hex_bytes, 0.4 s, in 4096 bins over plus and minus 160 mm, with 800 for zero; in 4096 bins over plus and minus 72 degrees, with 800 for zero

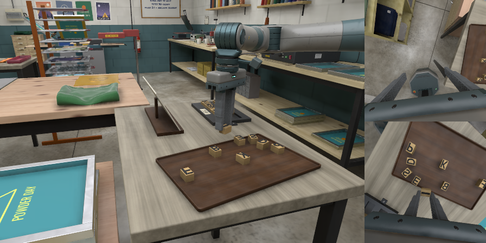R 125 292 743, -1 100 0, -72 -1 -69, 31. L 364 143 316, 0 100 0, -64 0 77, 128. Base. Camera 361, 0 35 94, 100 1 0

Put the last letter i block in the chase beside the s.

6A04B17AC7E67DF38AFE7800800800800800800000800800800
